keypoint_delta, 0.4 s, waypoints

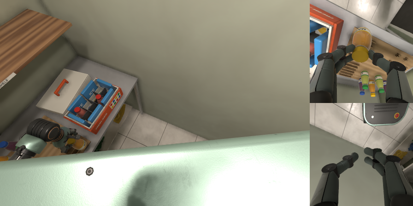R 225 832 93, -2 99 15, -99 0 -10, 12, tips 0 -15 146, 12 14 147, -12 14 147. L -430 702 126, -14 99 1, -5 0 -100, 25, tips 0 21 144, 12 -21 146, -12 -22 146. Base. Camera 1668, 0 90 44, 100 0 0

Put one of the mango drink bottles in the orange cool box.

R501500500503500501494500500t500500500i500500500m500500500 L515425594483497524467492494t500469484i500525489m500526489 B500500500
